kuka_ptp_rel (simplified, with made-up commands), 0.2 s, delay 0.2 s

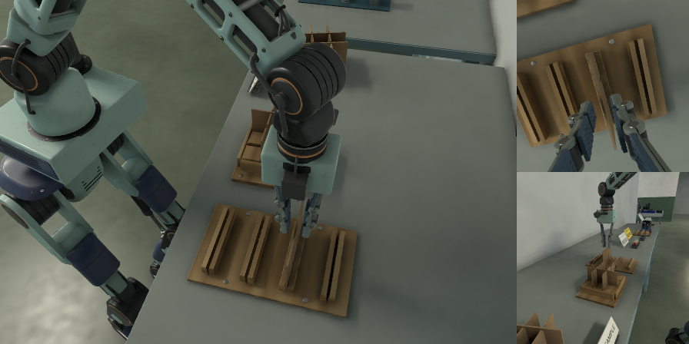R joints -15 35 -26 85 16 64 62, 577 -26 123, 0 0 -100, 97 24 0, 22. Torso joints 356. Camera 722 -378 697, -33 55 -76, 88 48 -3

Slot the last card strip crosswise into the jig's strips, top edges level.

PTP_REL {A1 -0.77, A2 0.73, A3 -1.05, A4 0.51, A5 1.15, A6 -0.82, A7 -0.78}
